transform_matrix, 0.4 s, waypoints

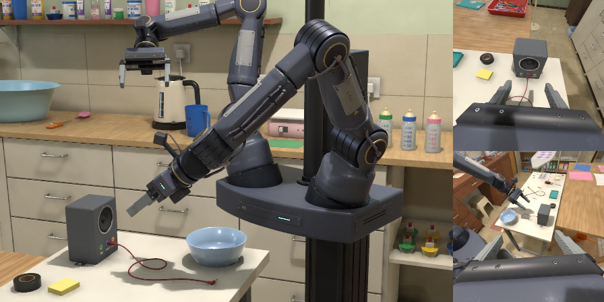R 295 -331 1186, 57 58 -58, 71 -70 -1, 110. L 548 -54 960, 29 -72 -63, -93 -38 1, 70. Camera 1403 1010 1404, -71 -67 -23, -68 73 -2
right matrix: 0.411 0.714 0.567 0.295 0.413 -0.700 0.583 -0.331 0.813 -0.006 -0.583 1.186; gripper: 0.110
left matrix: 0.242 -0.927 0.288 0.548 -0.583 -0.376 -0.721 -0.054 0.776 0.006 -0.631 0.960; gripper: 0.070

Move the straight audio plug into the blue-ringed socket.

right matrix: 0.411 0.714 0.567 0.295 0.413 -0.700 0.582 -0.330 0.813 -0.005 -0.583 1.186
left matrix: 0.245 -0.925 0.289 0.546 -0.586 -0.379 -0.717 -0.049 0.773 0.006 -0.635 0.977
